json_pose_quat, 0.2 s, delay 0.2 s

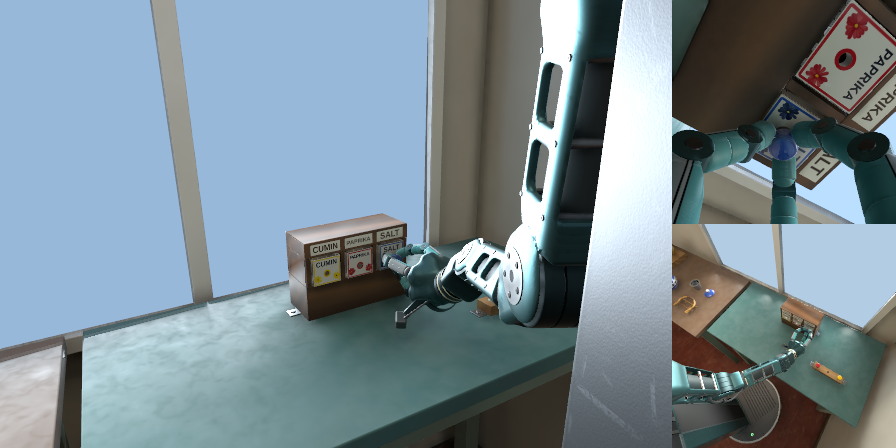R 573 54 91, 92 40 0, -4 8 100, 14, tips 0 -16 152, 13 7 152, -13 8 151. Base. Camera -251 217 430, 95 -6 -30, -7 -100 -4
{"arm": {"position": [0.573, 0.054, 0.091], "rotation": [0.414, 0.361, 0.608, 0.573], "gripper": 0.014, "thumb": [0.000, -0.016, 0.152], "index": [0.013, 0.007, 0.152], "middle": [-0.013, 0.008, 0.151]}, "base": [0.000, 0.000, 0.000]}

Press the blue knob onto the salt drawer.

{"arm": {"position": [0.587, 0.061, 0.091], "rotation": [0.414, 0.360, 0.608, 0.574], "gripper": 0.023, "thumb": [0.000, 0.012, 0.133], "index": [-0.022, -0.013, 0.122], "middle": [0.020, -0.011, 0.124]}}
